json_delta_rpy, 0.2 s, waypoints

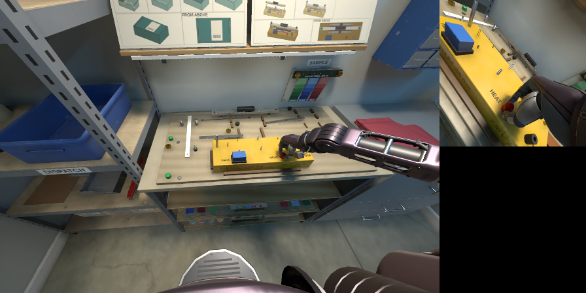R 465 -279 96, 0 0 -100, 96 26 0, 9, tips 13 24 104, 13 52 105, 6 38 53, -9 35 47, -18 35 42. Base. Camera 128 -8 545, 66 -4 -75, -7 -100 0

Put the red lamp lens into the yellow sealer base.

{"arm": {"position": {"x": -0.2, "y": 0.0, "z": -1.0}, "rotation": {"roll": 0.0, "pitch": 0.1, "yaw": 0.0}, "grip": 0.10, "thumb": {"thumb_x": 0.0, "thumb_y": -1.5, "thumb_z": 0.0}, "index": {"index_x": 0.0, "index_y": 0.6, "index_z": 0.0}, "middle": {"middle_x": 0.0, "middle_y": 0.0, "middle_z": -0.1}, "ring": {"ring_x": -0.2, "ring_y": 0.2, "ring_z": -0.1}, "little": {"little_x": 0.3, "little_y": 0.0, "little_z": -0.1}}}
